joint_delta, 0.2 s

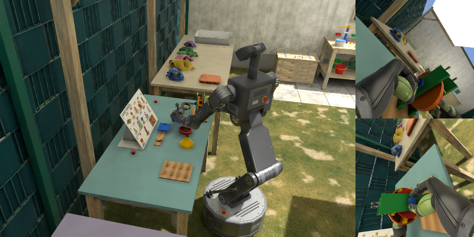R joints 28 31 -79 108 138 58 23, 469 -9 114, 66 75 3, 66 -56 -49, 15, tips 15 30 124, 24 60 125, 6 59 125, -10 42 57, -22 41 52. L joints 29 19 -28 50 -45 62 156, 531 74 111, -24 -97 4, -97 24 -6, 0, tips 21 -44 80, 17 -47 124, 6 -44 74, -10 -40 66, -23 -39 60. Torso joints 465. Base. Camera -1195 1392 1282, 71 -48 -52, -55 -84 2

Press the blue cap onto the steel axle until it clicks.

R500500500500500500500486t500505499i499498499m500498499r500500500l500500500 Lt500500500i500500500m500500499r501500501l500500501 B500500500
